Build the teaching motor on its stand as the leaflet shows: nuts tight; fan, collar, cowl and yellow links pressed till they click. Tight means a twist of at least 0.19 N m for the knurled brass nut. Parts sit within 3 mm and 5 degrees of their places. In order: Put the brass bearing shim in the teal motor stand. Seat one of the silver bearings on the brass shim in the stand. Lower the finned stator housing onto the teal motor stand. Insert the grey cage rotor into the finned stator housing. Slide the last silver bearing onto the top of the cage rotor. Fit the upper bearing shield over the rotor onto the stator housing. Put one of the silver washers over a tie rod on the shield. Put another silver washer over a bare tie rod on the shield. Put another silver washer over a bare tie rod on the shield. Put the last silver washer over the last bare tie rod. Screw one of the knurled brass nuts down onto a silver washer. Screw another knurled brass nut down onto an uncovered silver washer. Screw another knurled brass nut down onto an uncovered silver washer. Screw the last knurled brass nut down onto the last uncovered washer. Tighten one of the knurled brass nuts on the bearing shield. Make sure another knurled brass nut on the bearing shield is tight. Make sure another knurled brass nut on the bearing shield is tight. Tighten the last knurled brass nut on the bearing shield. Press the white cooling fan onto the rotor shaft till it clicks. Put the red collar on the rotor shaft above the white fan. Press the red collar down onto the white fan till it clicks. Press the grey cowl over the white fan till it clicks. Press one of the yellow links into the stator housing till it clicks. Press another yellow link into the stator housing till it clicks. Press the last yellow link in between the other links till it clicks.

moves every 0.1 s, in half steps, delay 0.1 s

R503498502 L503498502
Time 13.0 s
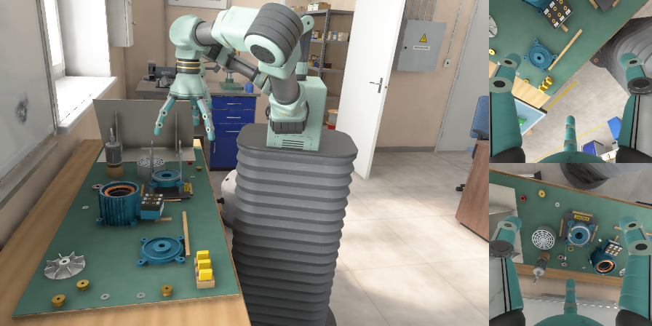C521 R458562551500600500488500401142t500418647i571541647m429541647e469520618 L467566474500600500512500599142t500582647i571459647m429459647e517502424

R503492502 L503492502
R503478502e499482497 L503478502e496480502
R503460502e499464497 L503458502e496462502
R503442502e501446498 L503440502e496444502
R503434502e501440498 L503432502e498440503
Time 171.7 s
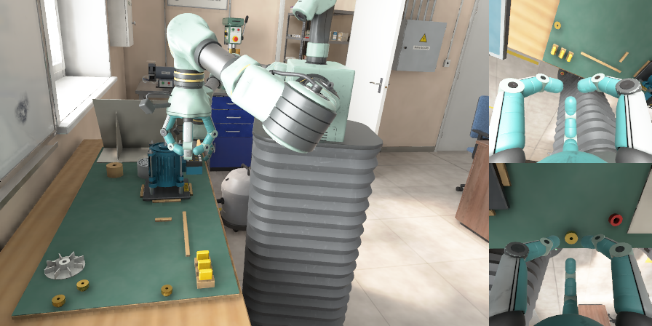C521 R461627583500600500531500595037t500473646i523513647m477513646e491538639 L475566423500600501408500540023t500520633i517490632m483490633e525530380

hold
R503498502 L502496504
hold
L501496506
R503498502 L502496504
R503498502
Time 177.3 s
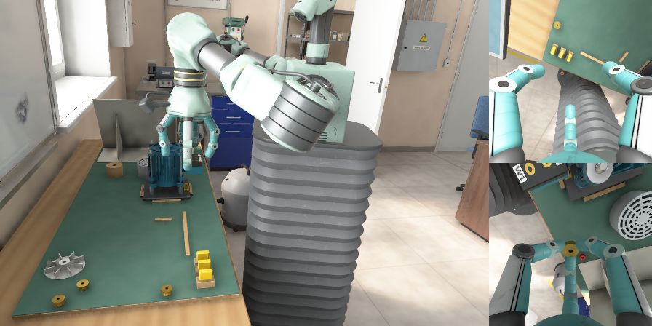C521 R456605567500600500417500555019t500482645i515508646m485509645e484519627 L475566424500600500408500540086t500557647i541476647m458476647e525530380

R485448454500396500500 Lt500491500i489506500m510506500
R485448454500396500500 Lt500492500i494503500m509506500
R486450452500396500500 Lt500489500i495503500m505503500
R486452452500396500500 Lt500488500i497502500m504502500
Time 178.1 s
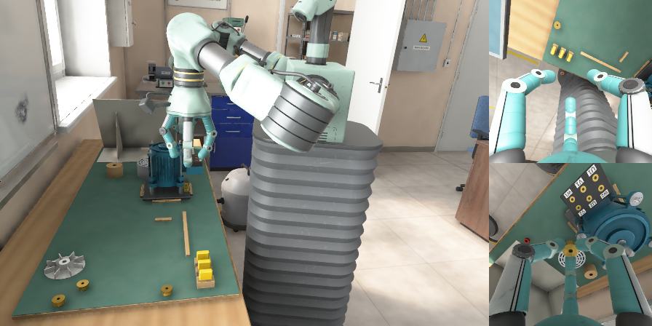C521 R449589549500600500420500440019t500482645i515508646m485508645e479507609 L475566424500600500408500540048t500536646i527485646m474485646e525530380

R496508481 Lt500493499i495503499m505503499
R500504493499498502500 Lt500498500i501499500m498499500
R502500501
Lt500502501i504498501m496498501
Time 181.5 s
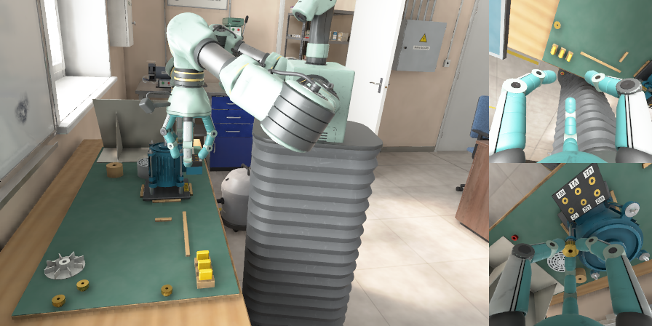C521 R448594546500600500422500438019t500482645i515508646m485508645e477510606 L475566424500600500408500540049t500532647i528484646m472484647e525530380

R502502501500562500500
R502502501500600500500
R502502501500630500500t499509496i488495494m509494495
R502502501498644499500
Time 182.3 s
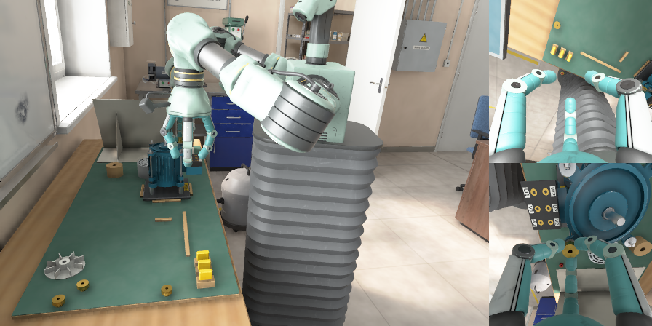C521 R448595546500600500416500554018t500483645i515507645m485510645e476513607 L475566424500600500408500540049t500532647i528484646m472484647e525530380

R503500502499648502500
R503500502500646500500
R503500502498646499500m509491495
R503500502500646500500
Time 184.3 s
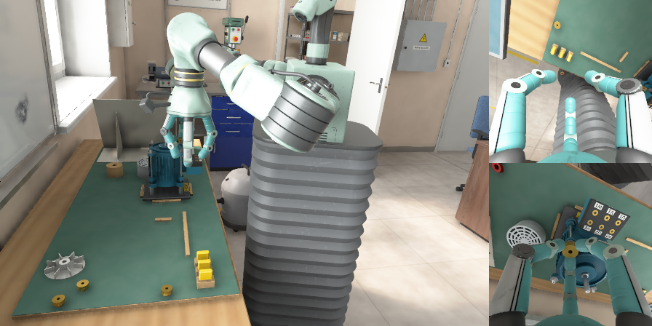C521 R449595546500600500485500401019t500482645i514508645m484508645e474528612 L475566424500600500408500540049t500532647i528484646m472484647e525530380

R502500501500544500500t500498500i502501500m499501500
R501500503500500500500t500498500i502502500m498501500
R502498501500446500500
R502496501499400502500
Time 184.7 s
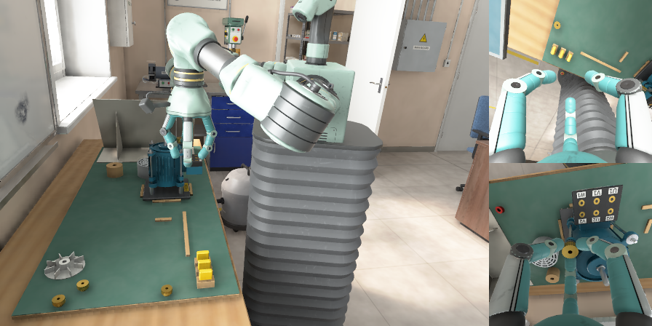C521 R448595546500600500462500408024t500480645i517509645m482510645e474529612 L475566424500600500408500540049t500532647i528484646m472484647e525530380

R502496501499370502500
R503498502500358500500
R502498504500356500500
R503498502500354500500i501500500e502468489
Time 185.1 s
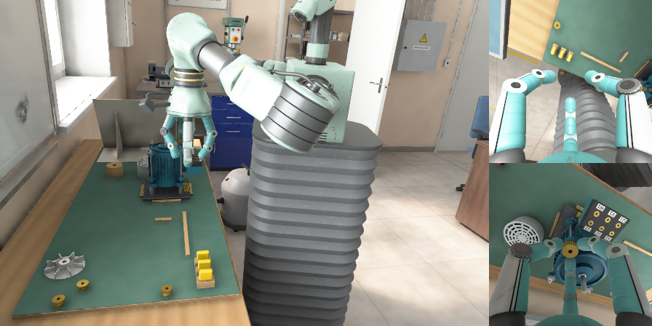C521 R448595546500600500523500403025t500480645i517510645m482510645e474526612 L475566424500600500408500540049t500532647i528484646m472484647e525530380

R502496501500354500500
R503496502500354500500t500499501i502501501
R503498502500354500500t500498501m499501501
R503498502499354502500t500498501i502502501m498501501
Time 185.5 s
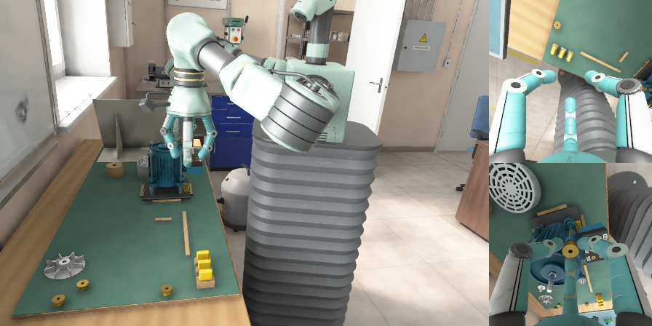C521 R448595546500600500593500463026t500479646i519510646m482510645e475520610 L475566424500600500408500540049t500532647i528484646m472484647e525530380

R502498501499352502500t500498501
R503498502500354500500
R503498502500354500500m499501500
R503496502500354500500t500499500i501500500
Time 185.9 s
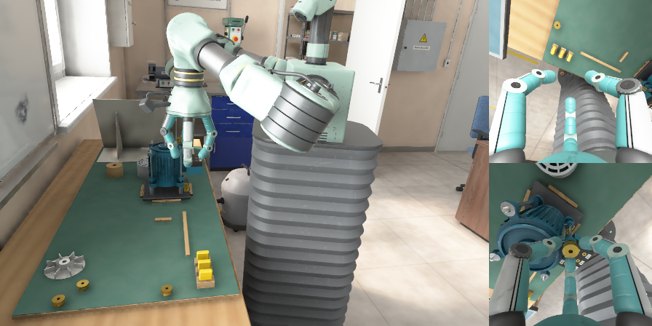C521 R448595546500600500588500547030t500477647i520512646m480511646e475517609 L475566424500600500408500540049t500532647i528484646m472484647e525530380

R503498502499354502500
R503498502499354502500
R503498502500354500500
R501496503500354500500
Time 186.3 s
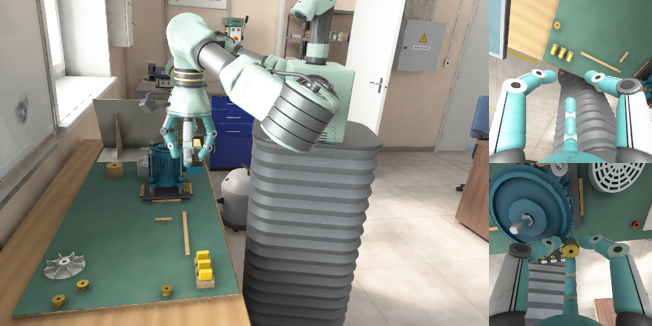C521 R448595546500600500533500594032t500476647i521512646m479512646e475516609 L475566424500600500408500540049t500532647i528484646m472484647e525530380

R501496503500354500500
R502498501500354500500
R503498502500352500500
R503498502500352500500
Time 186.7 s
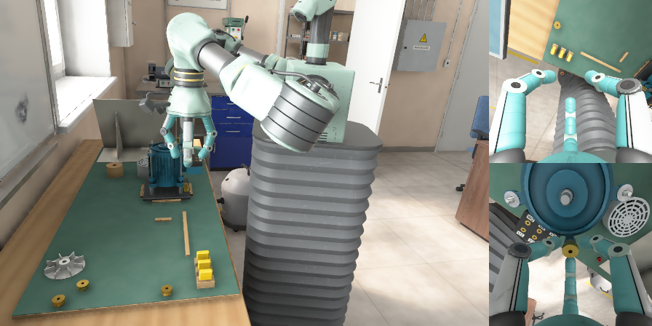C521 R448595546500600500450500587032t500476647i521512646m479512646e476514608 L475566424500600500408500540049t500532647i528484646m472484647e525530380

R503498502499354502500
R503498502499354502500
R503498502500354500500
R503498502500354500500t500502500i499500500
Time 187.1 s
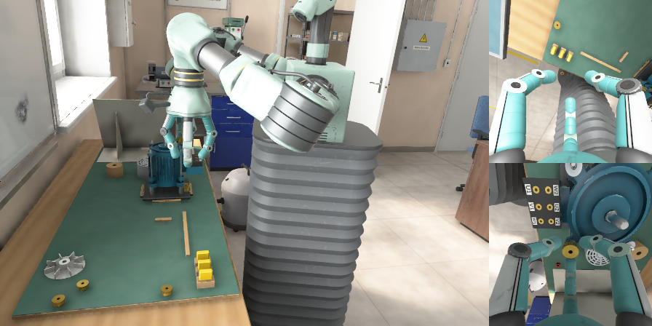C521 R448595546500600500402500518032t500476647i521512646m479512646e476512607 L475566424500600500408500540049t500532647i528484646m472484647e525530380

R502498501500376500500t500505500i496498500m503498500
R502498501500408500500t500505500
R502496501500448500500t500505500i496498500m503498500
R503496502500476500500t500504500i496498500m504498500
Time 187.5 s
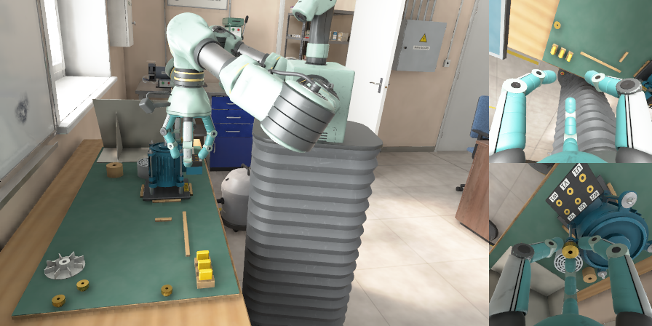C521 R448595546500600500418500443025t500480647i518510646m482510646e476511607 L475566424500600500408500540049t500532647i528484646m472484647e525530380

Rt500500499i496498500
Rt500503499i499499500m501499500
R502498501t500507497i494496497m506497497
Rt500510496i491495495m509495495
R502498501500512500500t500508496m509495495
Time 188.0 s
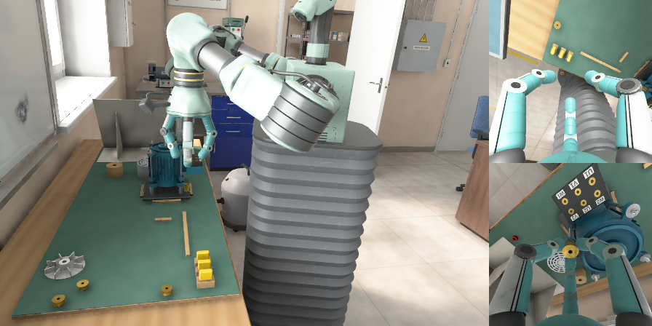C521 R448595546500600500422500438020t500483647i515509646m483509646e476511607 L475566424500600500408500540049t500532647i528484646m472484647e525530380

R502498501500526500500
R502498501500562500500
R502498501499600502500t500508497
R503496502499630502500
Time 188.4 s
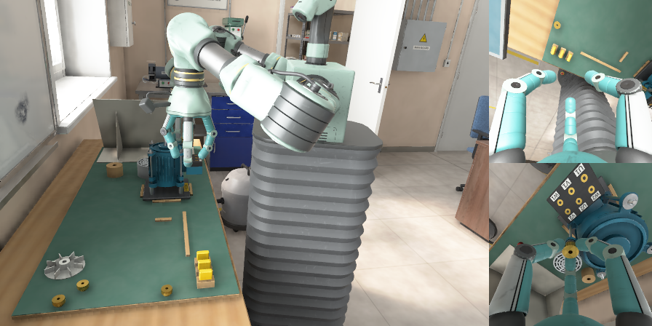C521 R448595546500600500407500464019t500483646i515508646m484509646e476512607 L475566424500600500408500540049t500532647i528484646m472484647e525530380

R503496502500642500500e498504499
R503496502500646500500t500509496i490495494m509494495
R502498501500646500500t500510496i488493494m511493495
R502498501500646500500t500511495i487493493m512493494
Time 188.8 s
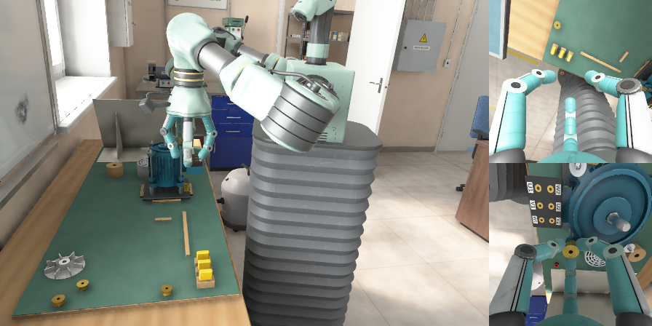C521 R448595546500600500411500545019t500483646i515508646m484509646e476512607 L475566424500600500408500540049t500532647i528484646m472484647e525530380

R502496504500646500500
R502496504500648500500
R502496504500648500500
R503496502500646500500
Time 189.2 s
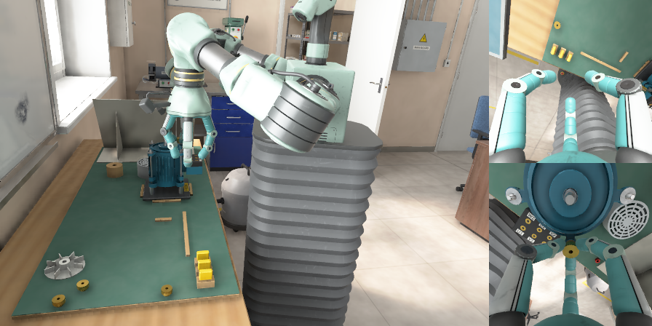C521 R448595546500600500476500597019t500483646i515508646m484509646e476514608 L475566424500600500408500540049t500532647i528484646m472484647e525530380

R503496502500646500500
R503496502500646500500
R503496502500646500500
R503496502500646500500
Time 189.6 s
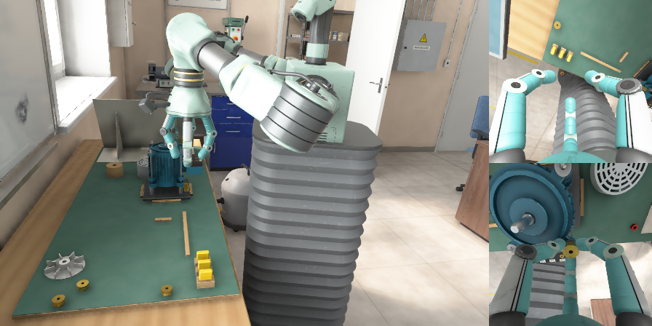C521 R448595546500600500549500587019t500483646i515508646m484509646e475516609 L475566424500600500408500540049t500532647i528484646m472484647e525530380

R503496502500646500500
R503496502500648500500
R503496502500648500500
R503496502500646500500e497510501
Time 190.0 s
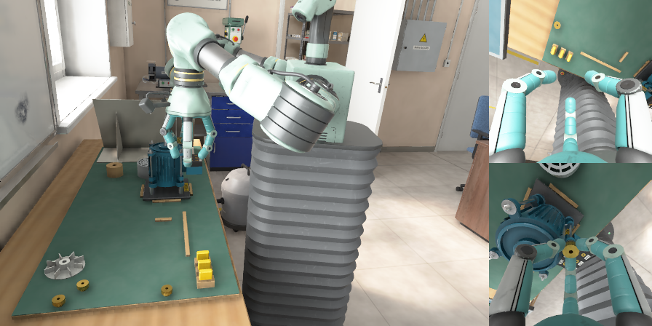C521 R448595546500600500598500520019t500483646i515508646m484509646e475519610 L475566424500600500408500540049t500532647i528484646m472484647e525530380

R503496502500646500500
R504496501500646500500
R504496501500646500500
R504496501500646500500
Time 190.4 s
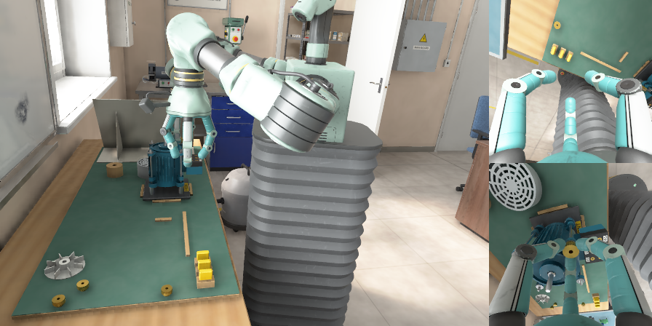C521 R448595546500600500579500439019t500483646i515508646m485509646e475521611 L475566424500600500408500540049t500532647i528484646m472484647e525530380

R504496501500646500500
R504496501500648500500
R504496501500646500500t500509496i488494494m510493495
R502496501500624500500t500504499i494497498m505497498
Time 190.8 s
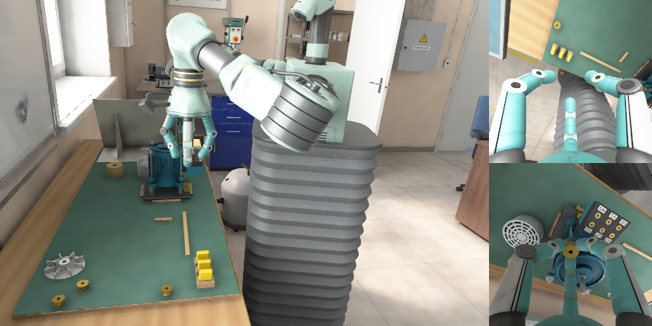C521 R448595547500600500495500400019t500483646i515508646m484509646e474526611 L475566424500600500408500540049t500532647i528484646m472484647e525530380

R502496501500590500500t500499500i501500500m500501500
R502496501499542502500t500498500i502501500m499501500
R503496502499498502500t500498499i502502499m497501499
R503498502500446500500t500497500i503502500m496502500
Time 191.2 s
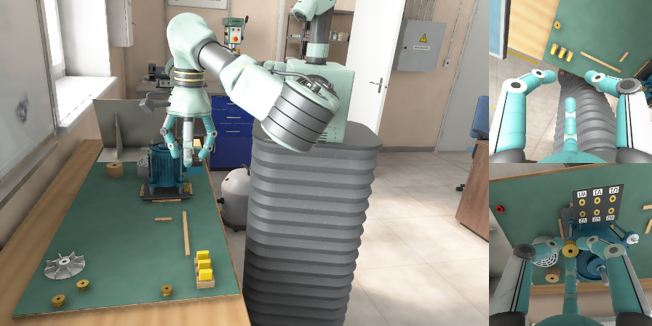C521 R448595546500600500458500409023t500480647i517509646m483510646e474528612 L475566424500600500408500540049t500532647i528484646m472484647e525530380

R503498502500402500500t500498499m497502500
R502498501500370500500t500497500i502501500m499501500
R503498502500358500500i501501500m499500500
R503498502500354500500i501501500
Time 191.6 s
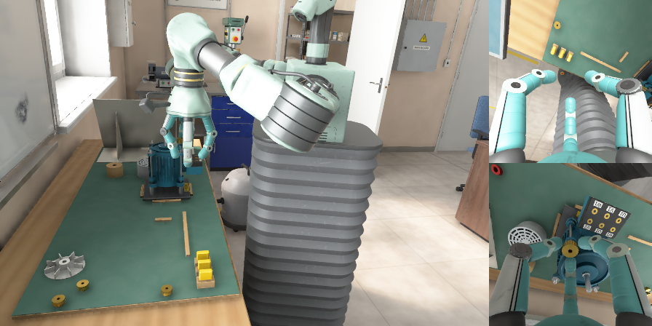C521 R448595546500600500523500403029t500477646i520511646m480511646e474525611 L475566424500600500408500540049t500532647i528484646m472484647e525530380

R503498502500354500500
R503498502500354500500m499501501
R502498501500354500500
R502496504500354500500
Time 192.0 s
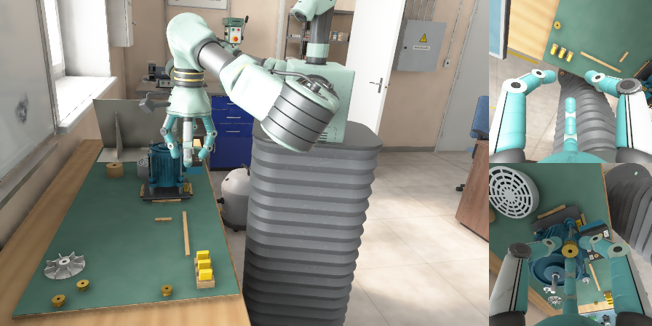C521 R448595546500600500583500445031t500477647i520511646m479512646e474522611 L475566424500600500408500540049t500532647i528484646m472484647e525530380

R502496501500354500500
R503496502500354500500
R502498501499354502500
R503498502500354500500
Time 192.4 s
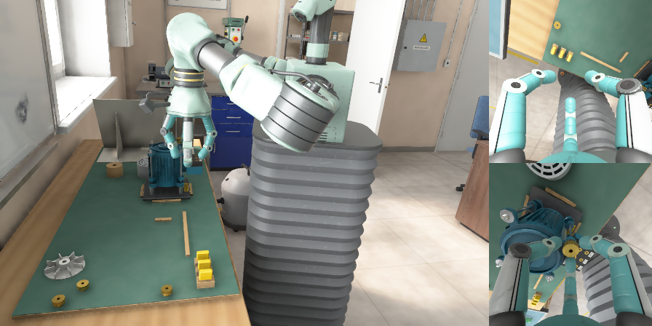C521 R448595546500600500596500527031t500477647i520511646m479512647e475519610 L475566424500600500408500540049t500532647i528484646m472484647e525530380

R503498502500354500500
R503496502500354500500
R503498502500354500500
R503498502499354502500
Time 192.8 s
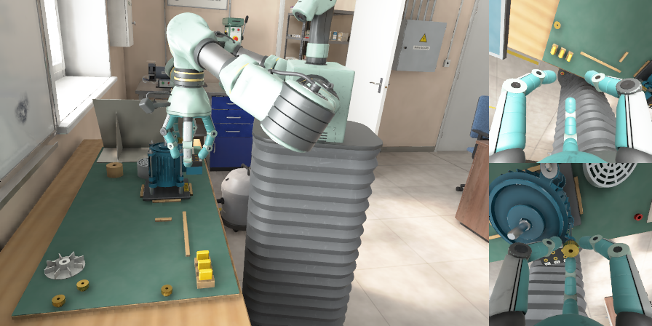C521 R448595546500600500543500590031t500477647i520511646m479512647e475516609 L475566424500600500408500540049t500532647i528484646m472484647e525530380

R503498502499354502500
R502498504500354500500
R501498503500354500500
R502498501500352500500
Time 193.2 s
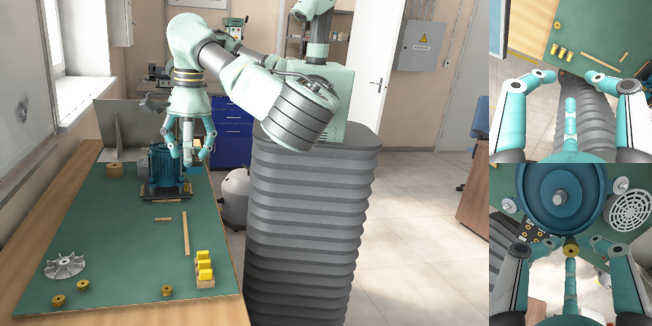C521 R448595546500600500460500591031t500477647i520511646m479512647e476514608 L475566424500600500408500540049t500532647i528484646m472484647e525530380

R502498501500352500500
R503496502500354500500
R503496502500354500500
R503498502500354500500
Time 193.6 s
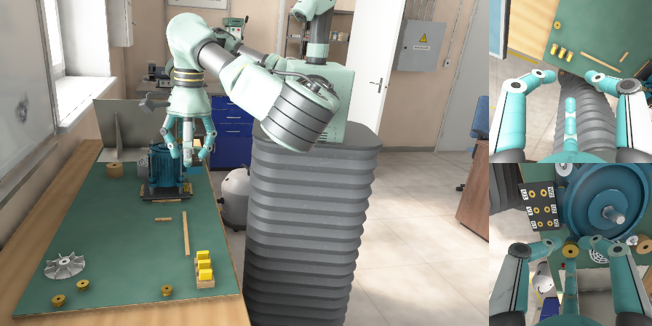C521 R448595546500600500402500518031t500477647i520511646m479512647e476512607 L475566424500600500408500540049t500532647i528484646m472484647e525530380

R503498502500354500500t500501500i499500500m502499500
R503498502500376500500t500505500i496498500m505497500
R502498501500408500500
R502498501500448500500t500505500i496498500m505497500
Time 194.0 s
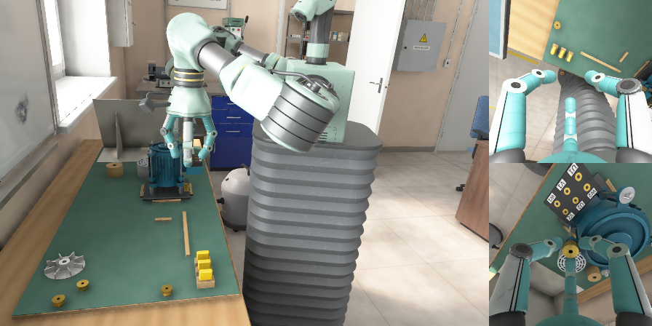C521 R448595546500600500416500446024t500480647i518510646m482510647e476511607 L475566424500600500408500540049t500532647i528484646m472484647e525530380

R502498501500476500500t500504500i496498500m502499499
Rt500501499i499499499m503499498
Rt500505497i495497497m507496496
Rt500507496i492495495m511494495
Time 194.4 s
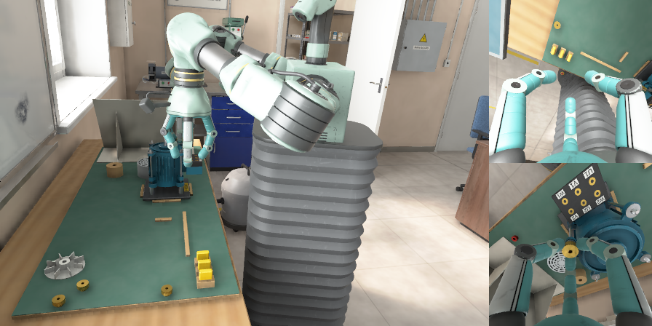C521 R448595546500600500422500438020t500482646i515509646m484509646e476511606 L475566424500600500408500540049t500532647i528484646m472484647e525530380

Ri492495496
R503496502499510502500m509495496
R503496502499526502500
R503496502500562500500e499498497
R502496501500600500500m508494496
